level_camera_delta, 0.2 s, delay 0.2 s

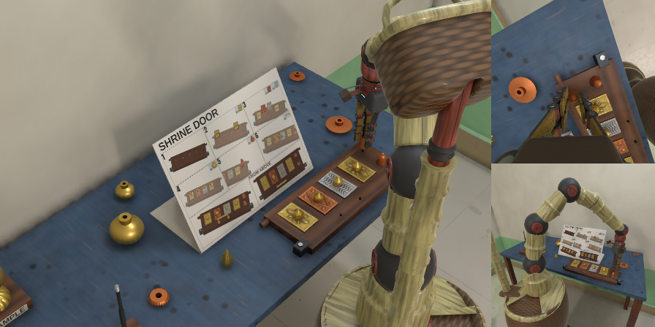R 331 1347 1532, 0 100 -1, 40 0 -92, 20. Base. Camera 1422, 0 69 73, 100 -1 0

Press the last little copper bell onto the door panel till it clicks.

R499500498500500500489 B500500500
